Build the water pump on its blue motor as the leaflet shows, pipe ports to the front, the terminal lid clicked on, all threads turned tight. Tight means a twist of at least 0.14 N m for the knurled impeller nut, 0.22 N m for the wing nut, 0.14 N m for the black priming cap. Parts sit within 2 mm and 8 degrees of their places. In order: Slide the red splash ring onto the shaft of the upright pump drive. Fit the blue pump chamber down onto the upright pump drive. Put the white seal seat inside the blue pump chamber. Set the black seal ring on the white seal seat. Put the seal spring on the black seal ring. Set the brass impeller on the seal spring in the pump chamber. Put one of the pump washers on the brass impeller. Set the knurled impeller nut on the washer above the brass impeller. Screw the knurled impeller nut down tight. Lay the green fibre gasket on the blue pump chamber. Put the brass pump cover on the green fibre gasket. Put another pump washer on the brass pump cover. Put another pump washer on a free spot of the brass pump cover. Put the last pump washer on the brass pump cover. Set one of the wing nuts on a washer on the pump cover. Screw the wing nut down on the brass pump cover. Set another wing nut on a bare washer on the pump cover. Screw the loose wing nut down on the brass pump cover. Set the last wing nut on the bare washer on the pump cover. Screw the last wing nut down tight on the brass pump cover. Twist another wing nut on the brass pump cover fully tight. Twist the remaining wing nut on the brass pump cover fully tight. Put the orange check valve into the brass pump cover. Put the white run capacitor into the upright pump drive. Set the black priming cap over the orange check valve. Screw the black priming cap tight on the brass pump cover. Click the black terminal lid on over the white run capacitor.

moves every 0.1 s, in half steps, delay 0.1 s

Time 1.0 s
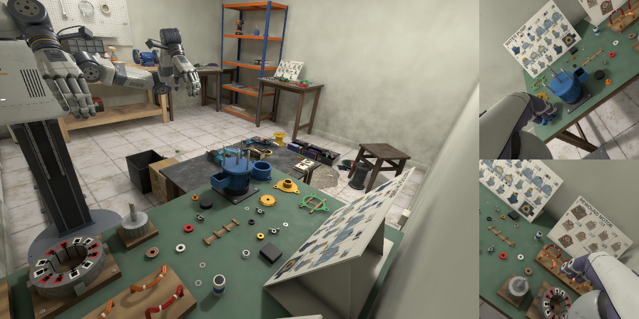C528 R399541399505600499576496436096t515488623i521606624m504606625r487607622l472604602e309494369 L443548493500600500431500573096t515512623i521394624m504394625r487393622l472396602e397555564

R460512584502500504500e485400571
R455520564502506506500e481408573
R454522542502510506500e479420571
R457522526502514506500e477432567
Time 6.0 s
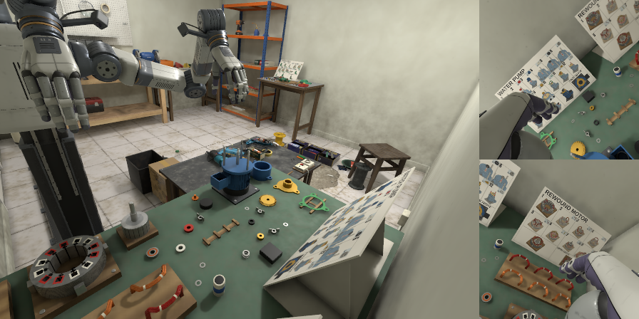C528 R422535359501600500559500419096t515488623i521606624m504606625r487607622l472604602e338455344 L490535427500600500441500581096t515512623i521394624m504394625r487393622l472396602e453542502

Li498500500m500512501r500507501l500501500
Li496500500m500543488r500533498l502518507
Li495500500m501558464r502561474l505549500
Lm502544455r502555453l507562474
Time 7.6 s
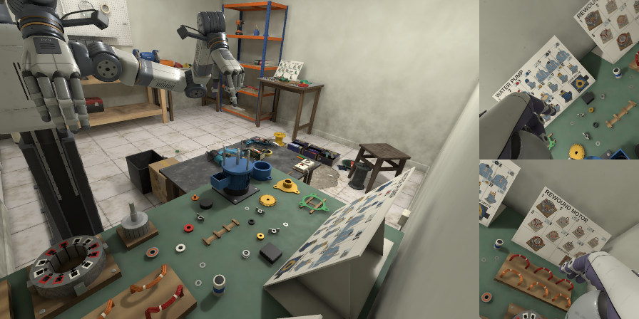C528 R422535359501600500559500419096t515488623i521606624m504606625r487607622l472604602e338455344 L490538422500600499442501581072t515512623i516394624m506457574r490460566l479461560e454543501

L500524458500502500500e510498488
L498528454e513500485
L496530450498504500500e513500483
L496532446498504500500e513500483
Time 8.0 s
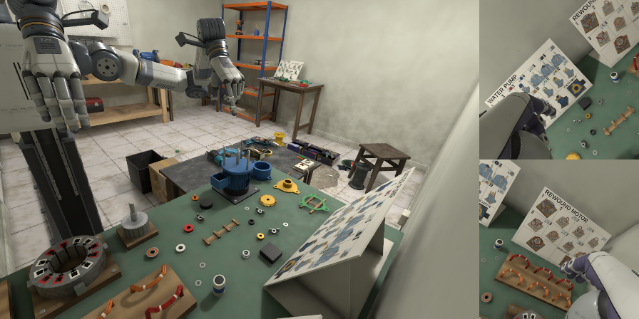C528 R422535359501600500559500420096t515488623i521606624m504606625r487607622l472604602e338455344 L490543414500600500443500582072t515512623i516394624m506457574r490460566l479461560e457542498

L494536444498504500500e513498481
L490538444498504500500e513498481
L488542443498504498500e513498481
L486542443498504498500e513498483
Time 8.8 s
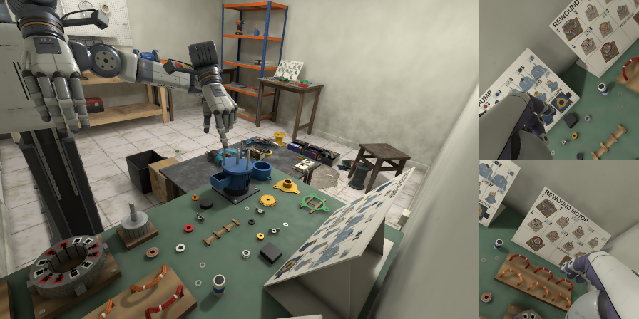C528 R422535359501600500559500419096t515488623i521606624m504606625r487607622l472604602e338455344 L486559392501600499448502585072t515512623i516394624m506457574r490460566l479461560e462539490

L478550461498506498500e508490488
L475552465500506498500e510484488
L475550471500506500500e508486490
L477548475500506500500e508484492
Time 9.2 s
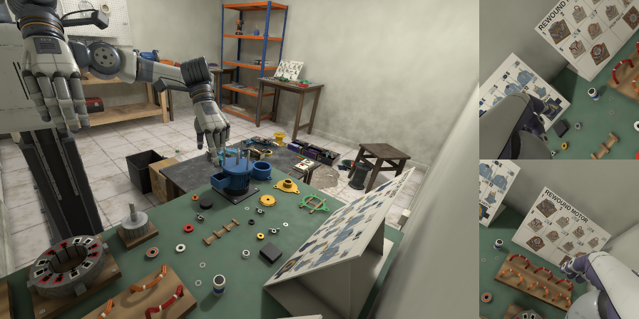C528 R422535359501600500559500419096t515488623i521606624m504606625r487607622l472604602e338455344 L481569385503600499452502588072t515512623i516394624m506457574r490460566l479461560e464537488

L477550479500506500500e506486496
L479548485500506500500e506484494
L478546489e504488498
L480544493500504500500e504488496
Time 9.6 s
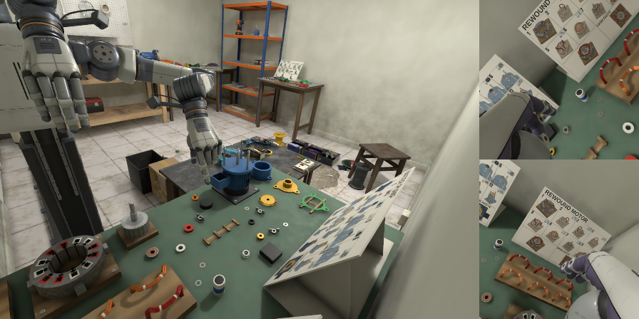C528 R422535359501600500559500419096t515488623i521606624m504606625r487607622l472604602e338455344 L477578381502600499455502589072t515512623i516394624m506457574r490460566l479461560e465535486

L480540497500504502500e504484496
L482538499500506502500e502488498
L484534501500504502500e502490500
L484532503e502490496
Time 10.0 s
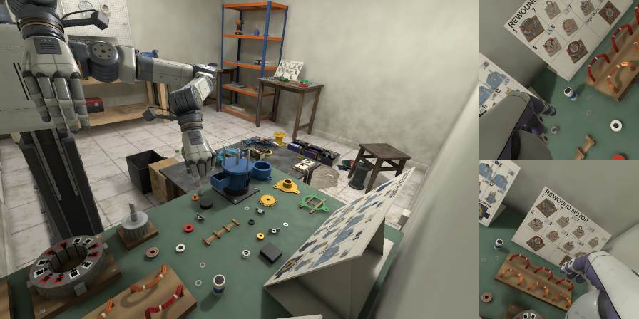C528 R422535359501600500559500419096t515488623i521606624m504606625r487607622l472604602e338455344 L473586380501600499458501591072t515512623i516394624m506457574r490460566l479461560e466533486

L486526503500502502500e502490500
L488522503e500496498
L490520504502502502500e502494500
L492514504502502500500
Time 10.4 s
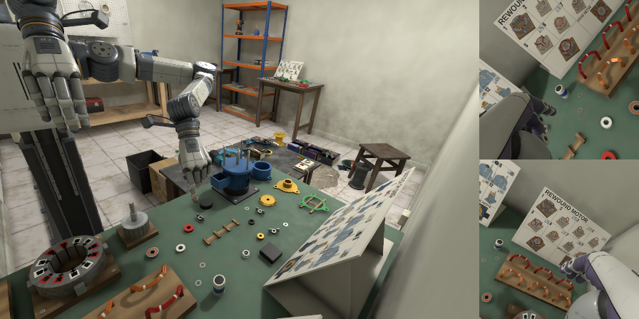C528 R422535359501600500559500419096t515488623i521606624m504606625r487607622l472604602e338455344 L470591381500600499459501591072t515512623i516394624m506457574r490460566l479461560e466531486

L496508502500502500500
hold
hold
hold
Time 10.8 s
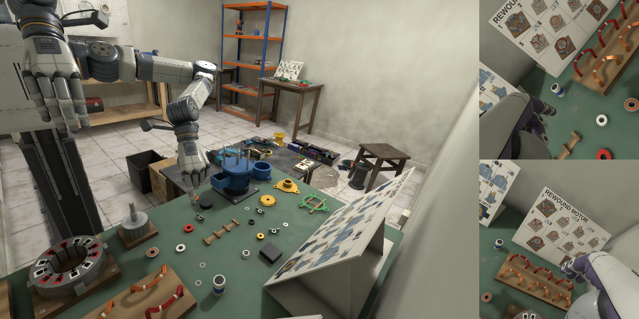C528 R422535359501600500559500419096t515488623i521606624m504606625r487607622l472604602e338455344 L470593381500600500460500592072t515512623i516394624m506457574r490460566l479461560e466531486

Lt500492502i500507502
Lt500488501i500511501
Lt500489501i500512501
Lt500490498i500512495
Lt500491493i500512488
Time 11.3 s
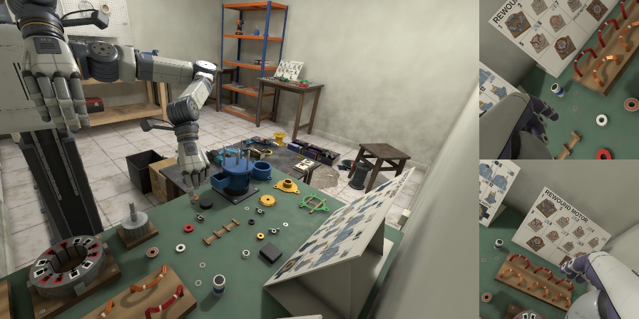C528 R422535359501600500559500419096t515488623i521606624m504606625r487607622l472604602e338455344 L470593381500600500460500592053t515500624i516407625m506457574r490460566l479461560e466531486

Lt500488486i500513483
Lt501489484i501510487
Lt501490488i500503493
Li500503498
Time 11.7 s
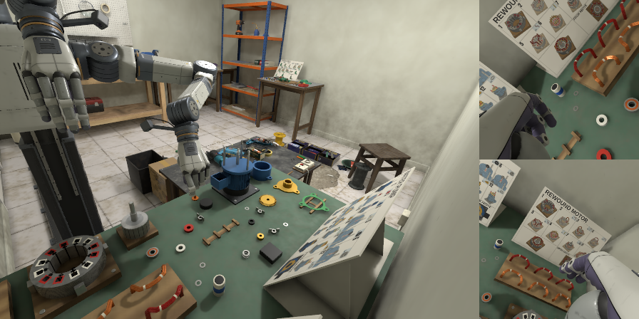C528 R422535359501600500559500419096t515488623i521606624m504606625r487607622l472604602e338455344 L470593381500600500460500592031t516486610i516423608m506457574r490460566l479461560e466531486

Li500502500
Lt499498500i500502500
Lt499500500
hold
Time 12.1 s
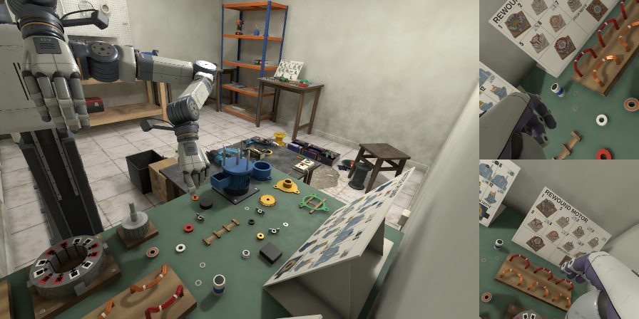C528 R422535359501600500559500420096t515488623i521606624m504606625r487607622l472604602e338455344 L470593381500600500460500592025t516481606i516425607m506457574r490460566l479461560e466531486

Lt501500500
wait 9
L500498500
L500506500
L500532500
L498562502
L498588502
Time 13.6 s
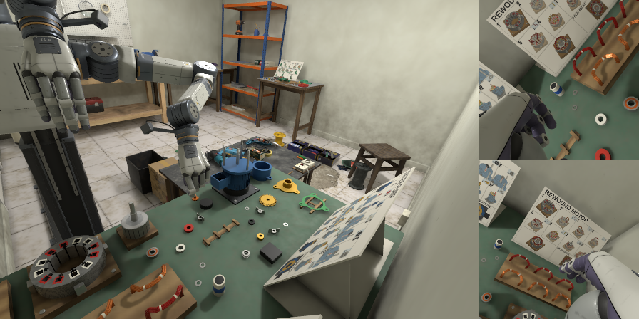C528 R422535359501600500559500419096t515488623i521606624m504606625r487607622l472604602e338455344 L469598381500600500460500592025t517481606i516425607m506457574r490460566l479461560e466533485

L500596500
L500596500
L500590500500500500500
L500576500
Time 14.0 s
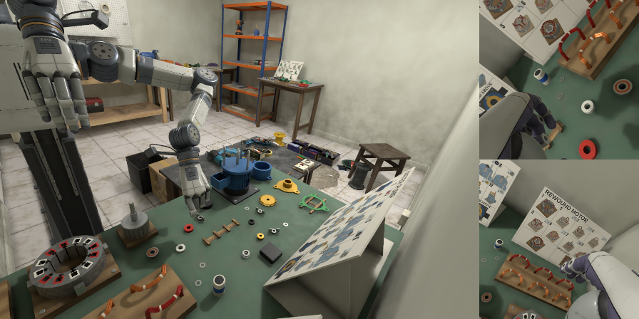C528 R422535359501600500559500419096t515488623i521606624m504606625r487607622l472604602e338455344 L469617381500600500460500592025t517481606i516425607m506457574r490460566l479461560e466540482

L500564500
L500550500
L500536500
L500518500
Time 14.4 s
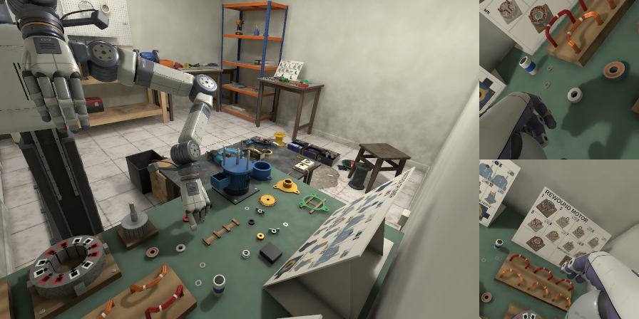C528 R422535359501600500559500420096t515488623i521606624m504606625r487607622l472604602e338455344 L470628381500600500460500592025t517481606i516425607m506457574r490460566l479461560e466545479

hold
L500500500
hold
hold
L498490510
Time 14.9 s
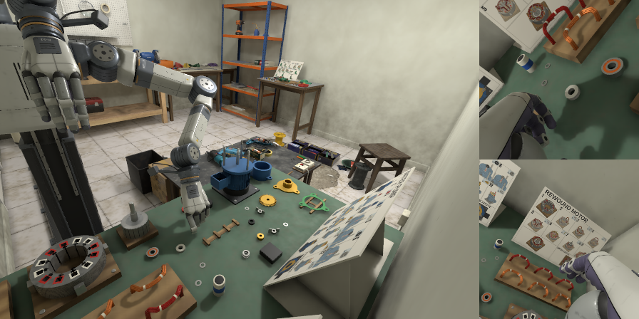C528 R422535359501600500559500420096t515488623i521606624m504606625r487607622l472604602e338455344 L470628381500600500460500592025t517481606i516425607m506457574r490460566l479461560e465546479

L493476524
L484472547
L477478571
L472492585
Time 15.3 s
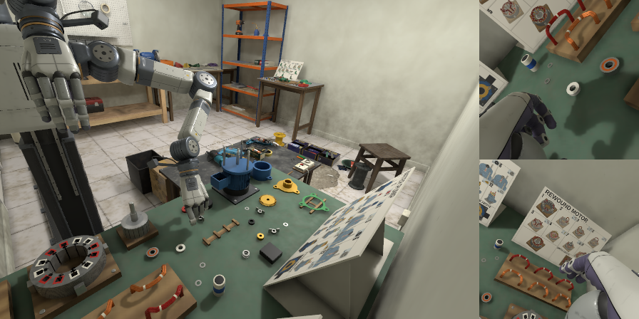C528 R422535359501600500559500420096t515488623i521606624m504606625r487607622l472604602e338455344 L467624390500600500460500592025t517481606i516425607m506457574r490460566l479461560e464539486

L475504583
L479520561
L488530538
L493526518
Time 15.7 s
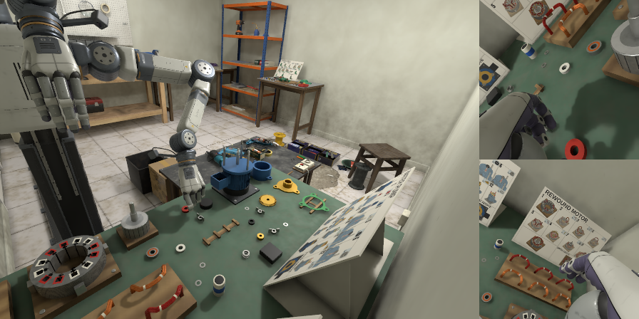C528 R422535359501600500559500420096t515488623i521606624m504606625r487607622l472604602e338455344 L463627402500600500460500592025t517481606i516425607m506457574r490460566l479461560e462532493

hold
hold
hold
L496510496
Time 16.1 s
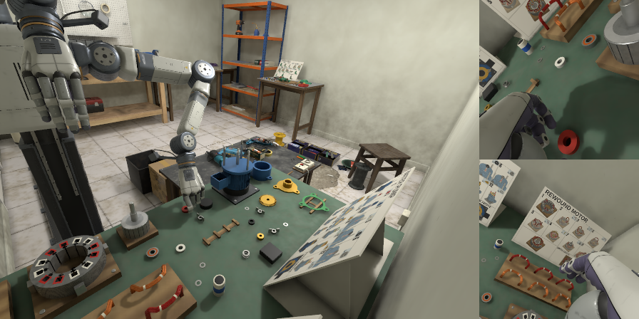C528 R422535359501600500559500419096t515488623i521606624m504606625r487607622l472604602e338455344 L463628403500600500460500592025t517481606i516425607m506457574r490460566l479461560e462533493

L492518492
L492520494
L496512496
L498506500
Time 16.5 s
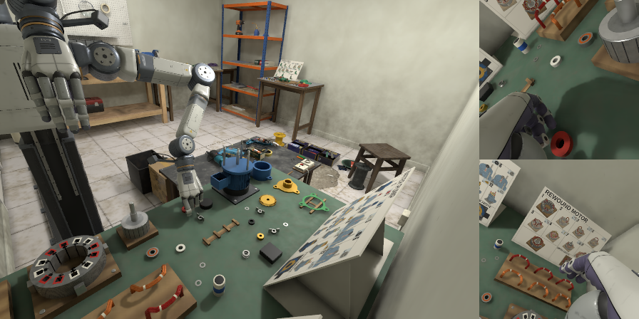C528 R422535359501600500559500420096t515488623i521606624m504606625r487607622l472604602e338455344 L461631402500600500460500592025t517481606i516425607m506457574r490460566l479461560e462536492

hold
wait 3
L500502500
hold
L500504500
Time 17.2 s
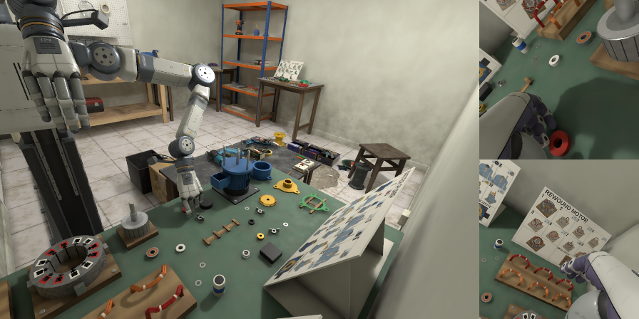C528 R422535359501600500559500420096t515488623i521606624m504606625r487607622l472604602e338455344 L461632402500600500460500592025t517481606i516425607m506457574r490460566l479461560e462536492

hold
L500504500
hold
hold
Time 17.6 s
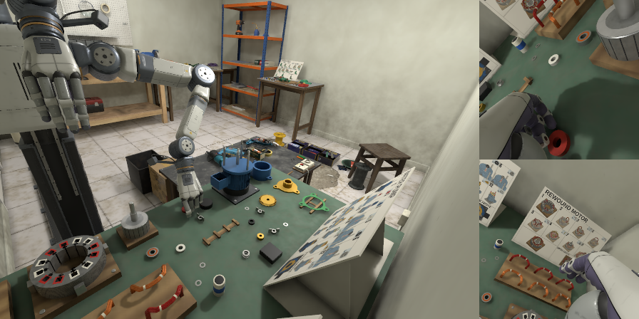C528 R422535359501600500559500420096t515488623i521606624m504606625r487607622l472604602e338455344 L461632402500600500460500592025t517481606i516425607m506457574r490460566l479461560e462536492

hold
Lt500496500i500505500
hold
hold
Lt500498500i500505500
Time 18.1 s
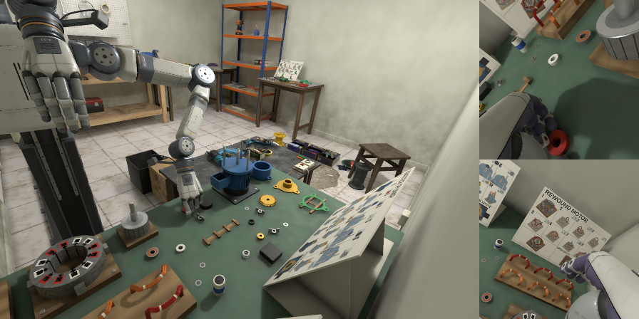C528 R422535359501600500559500419096t515488623i521606624m504606625r487607622l472604602e338455344 L461632402500600500460500592019t517477606i517430607m506457574r490460566l479461560e462536492

hold
Lt500497500i500504500
Li500505500
Lt500500499i500501500
L500502500t500498499i500503499m500499498r500499498l500500498
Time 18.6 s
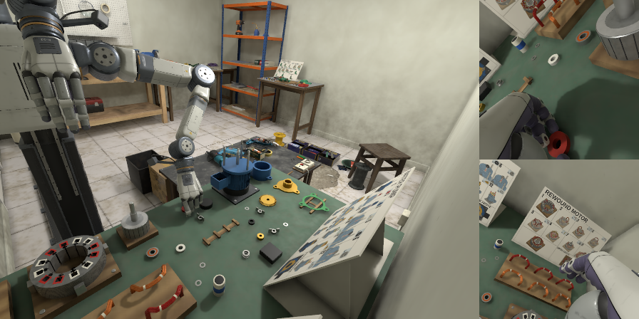C528 R422535359501600500559500419096t515488623i521606624m504606625r487607622l472604602e338455344 L461632402500600500460500592015t517475607i517434608m506457574r490460566l479461560e462536492

Lm500500497r500500497l501500497
Lt501496499i501504498m500500497r500500497
L500502500i501505499m500500497r500500497l501499497
Lt500497499m500500497r500500497
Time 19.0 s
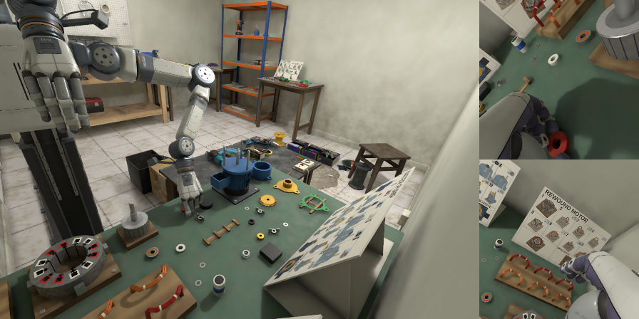C528 R422535359501600500559500420096t515488623i521606624m504606625r487607622l472604602e338455344 L461632402500600500460500592014t517474606i517434607m506457571r490460563l479461557e462536492

L500504500m500500497r500500497l500500498
Lm500500497r500500497l500500498
L500502500
Lm500500497r500499498l500499498
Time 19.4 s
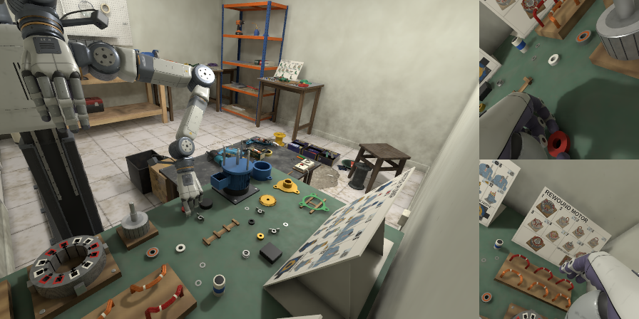C528 R422535359501600500559500420096t515488623i521606624m504606625r487607622l472604602e338455344 L461632402500600500460500592014t518474607i518434608m506456567r490460559l479460554e462536492

hold
hold
L500480500500498500500m500499499r499499499
L502458500500492500500
